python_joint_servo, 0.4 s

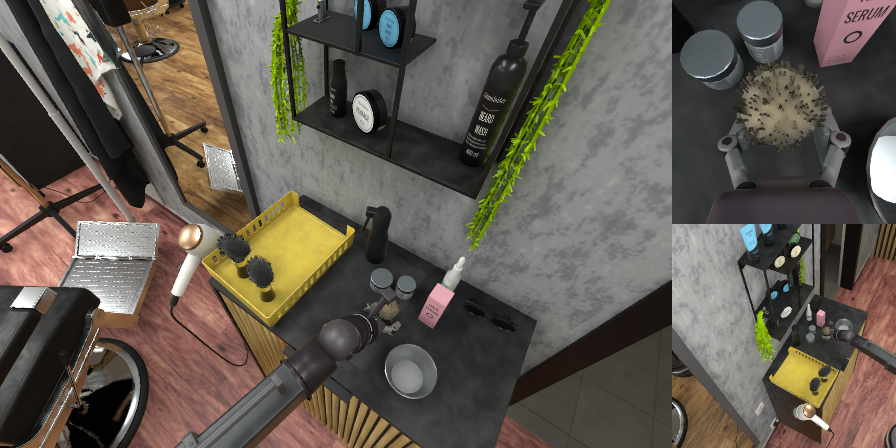R joints -44 140 142 0 -39 0, 706 637 47, 56 54 -62, 70 -72 1, 53. Torso joints 605. Camera 593 309 775, -1 64 -77, 100 3 1
arm.servo_j([-0.772, 0.140, 0.142, -0.009, -0.675, 0.000])
arm.gripper.move(0.053)
torso.move(0.605)

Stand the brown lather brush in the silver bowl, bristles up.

arm.servo_j([-0.773, 0.141, 0.143, -0.009, -0.675, 0.001])
arm.gripper.move(0.013)
